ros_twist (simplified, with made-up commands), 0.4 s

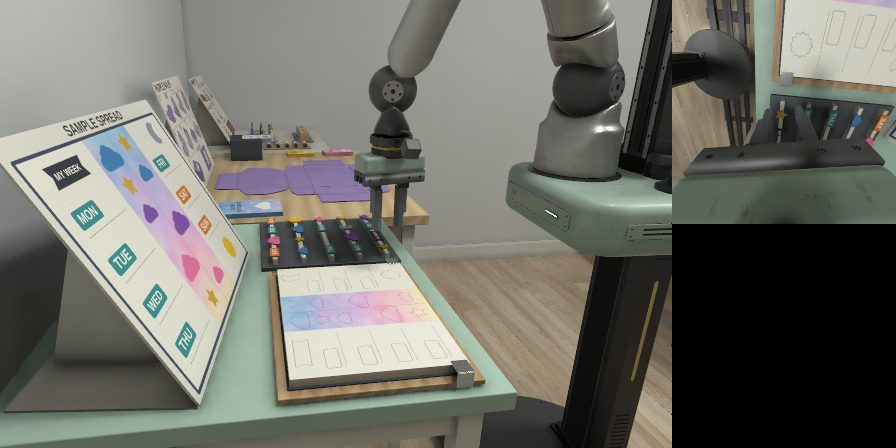R 415 67 81, -1 0 -100, 97 23 -1, 31. Base. Camera 602 855 356, -11 -94 -33, -99 12 1

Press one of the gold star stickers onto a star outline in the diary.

twist: {linear: {x: 0.000, y: -0.059, z: -0.080}, angular: {x: 0.01, y: -0.01, z: -0.41}}
gripper: {position: 0.031}
cmd_vel: {linear: {x: 0.000, y: 0.000}, angular: {z: 0.000}}
